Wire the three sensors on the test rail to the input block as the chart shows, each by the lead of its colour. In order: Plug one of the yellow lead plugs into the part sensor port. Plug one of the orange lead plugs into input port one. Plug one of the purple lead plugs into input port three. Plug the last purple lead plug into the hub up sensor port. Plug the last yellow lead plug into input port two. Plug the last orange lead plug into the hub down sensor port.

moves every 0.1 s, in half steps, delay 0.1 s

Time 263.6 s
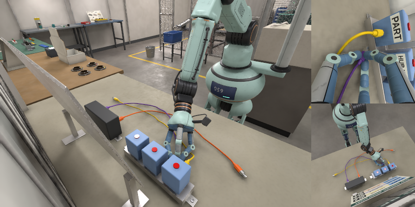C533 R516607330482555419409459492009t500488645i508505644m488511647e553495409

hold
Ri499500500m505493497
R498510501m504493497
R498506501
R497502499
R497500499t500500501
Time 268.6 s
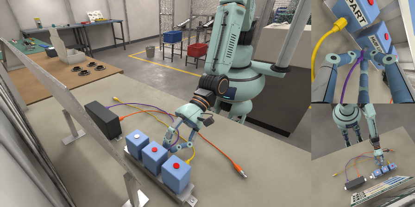C533 R510597333437553443422458546010t500485647i508504644m489509647e568486404

R500504500487502516500m506492496
R500504500485502517500
R500504500485500517500t500507497i498499499m507492496
R500502500487500516500
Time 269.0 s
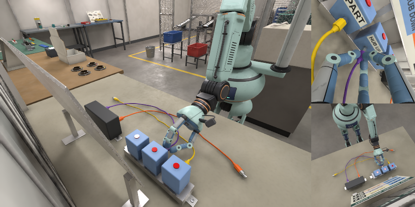C533 R510598333432541439427455551008t500485647i506503644m489509647e567492400

R500502500493500509500t500508496i497498498m508491494
R499500498497500503500t500509496i496498498m510490494
Rt500510495i495497497m511489493
Ri497498498m510490493
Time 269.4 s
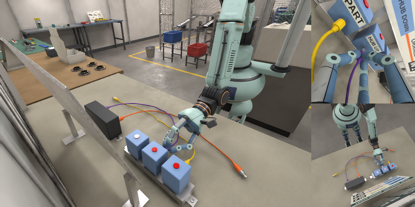C533 R510597333430534437429453553006t500485647i504502643m489508647e567494399

Rt500511495i496498498m511489493
Rt500512494i495497496m512488491
R497500499t500513494i494496496m513487491
Rt500511495i497498498m510488493
Rt500508497i499500500m508492495
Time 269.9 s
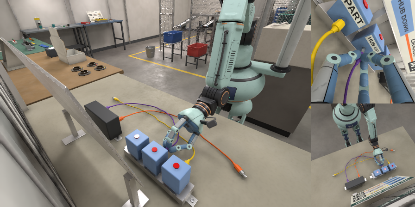C533 R509597333430534437430453553000t500490645i503501642m492503645e567494399

R500502500
Rt500501502i503502505m502501502
Rt500502502
Rt500504501i502501504m503499501
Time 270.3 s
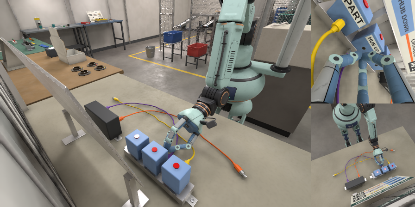C533 R509598333430534437430453553001t500490647i506504646m492504647e567494399

Rt500506500i498499501m505498500
Rt500503498i497499498m504498498
R503498503501500497500t500499498i501500498m500500498
R507496506505500496500t500492498i507504499m494504498
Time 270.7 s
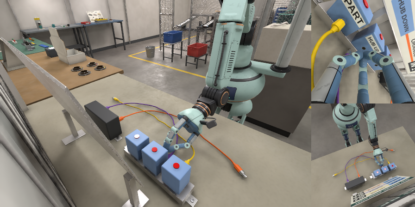C533 R510597333430535437429453553000t500491647i507504646m493504647e567494399

R511492511508500493500t500489499i511506500m490506499
R514488514509500490500t500490500
R519484516512500487500m494504501
R522484519513500484500
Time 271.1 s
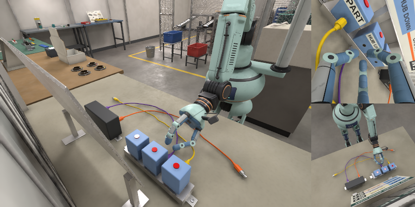C533 R513595336433544440426455550023t500480646i516509646m484509646e569487403

R520484518511500485500
R517488515510500487500
R511492511509500490500
R507494508506500493500
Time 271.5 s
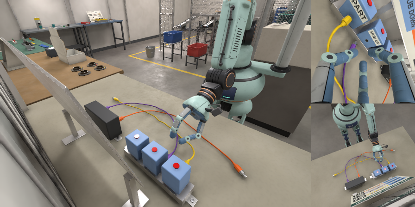C533 R517593340438554444422458546024t500480646i517510646m483510647e572480407

R504496505503500497500
hold
hold
hold
R498504501500496500500
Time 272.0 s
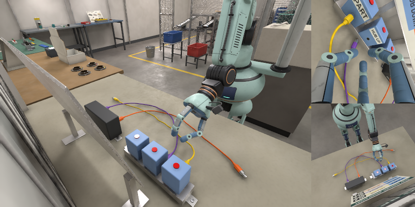C533 R517593341438556445421459546024t500480646i517510646m483510647e573479408

R496508501500490500500
R494514502500482500500
R493520505500476500500
R492522507500472500500
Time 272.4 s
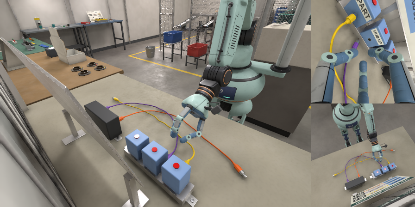C533 R516596341445556438416458536024t500480646i517510646m483510647e568480409

R492522507500472500500
R495518504500478500500
R497512503500486500500
hold
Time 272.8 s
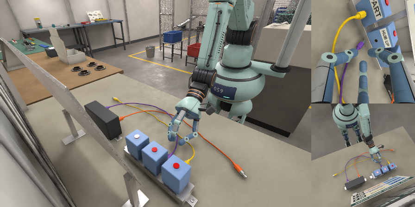C533 R516599342455556430412458523025t500480646i517510646m483510647e563483411

hold
hold
R497504493
R492508486
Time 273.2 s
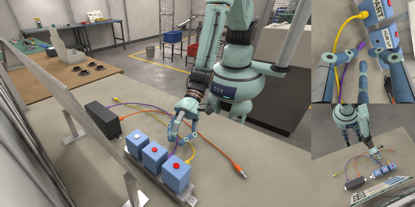C533 R515600341456556430412458521025t500480646i517510646m483510647e562484411

R487512477
R482516470
R481520469
R485522472
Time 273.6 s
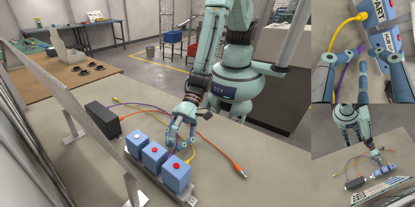C533 R512603336457556430412458521025t500480646i517510646m483510647e561488408

R488520481498502501500
R493520488
R497516493
R499514496t500503501i496498500m504497500
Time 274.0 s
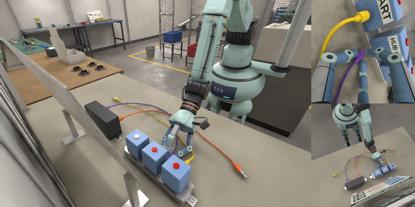C533 R510606332456555429412458523023t500482645i517510646m484511646e559493405

hold
R497512499t500501502i496498500
R498512501t500498501i498499499m501496499
Rt500500499i495497496m505494496
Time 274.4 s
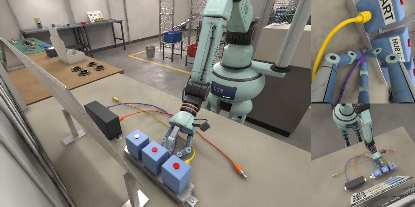C533 R510607332456555429412458523015t500487645i513508646m487511647e559493405

Ri495497497
R498512501t500502500i495497498m506493497
hold
hold
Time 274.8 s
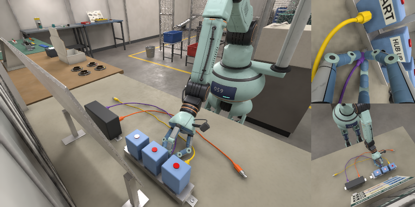C533 R510607332456555429412458523010t500487644i509505643m488511646e559494405

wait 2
R496508501
R496506501502500499500
R498502501
R498498501
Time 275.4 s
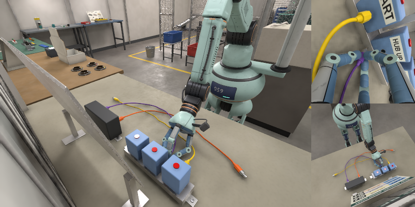C533 R510607332456555429412459523009t500487645i508504644m488511646e559493405

R498494501
R498488501
R499484498i501501501m502495498
R500482500t500502499i502501501m501496499
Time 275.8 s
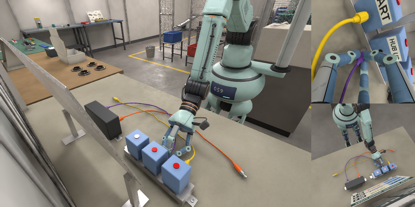C533 R510604332456555429412458522010t500485646i508505644m489509646e560491406

R500482500
R500480500
R500482500t500503499
R500486500
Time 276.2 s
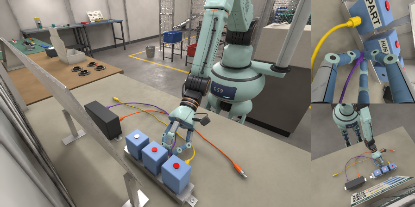C533 R510601332456555429412458522011t500485646i509505644m488509647e561488408

R500492500
hold
hold
hold
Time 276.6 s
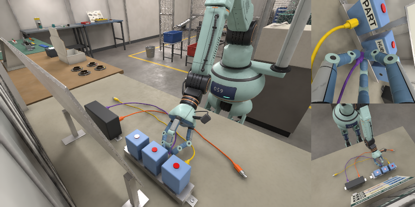C533 R510600332456556429412458522011t500485646i509505644m488509647e561487408

R506496504498504501500
R511492511496510501500
R518488519493520505500
R522486524492526507500
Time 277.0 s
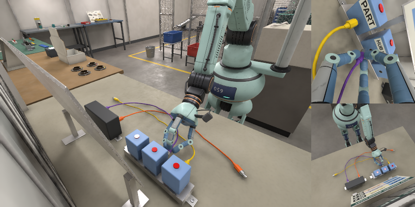C533 R512598334450553431415458530011t500485646i509505644m488509647e564486408

R519490523492526507500
R510494513492522507500
R499502503496514506500
R493506492499508503500
